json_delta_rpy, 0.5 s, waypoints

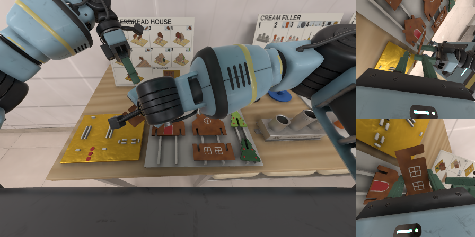R 454 115 125, 55 41 -73, 45 60 67, 59. L 522 139 191, -48 -37 -80, -71 -36 60, 36. Base. Head 0 54. Camera 191 0 431, 59 0 -81, 0 -100 0

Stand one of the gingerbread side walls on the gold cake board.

{"right": {"position": {"x": 18.4, "y": 13.4, "z": 10.5}, "rotation": {"roll": -0.1, "pitch": -8.4, "yaw": 7.1}, "grip": 0.44}, "left": {"position": {"x": 0.0, "y": 0.1, "z": -0.2}}, "base": {"forward": -0.1, "left": 0.0, "turn_left": 0.0}}
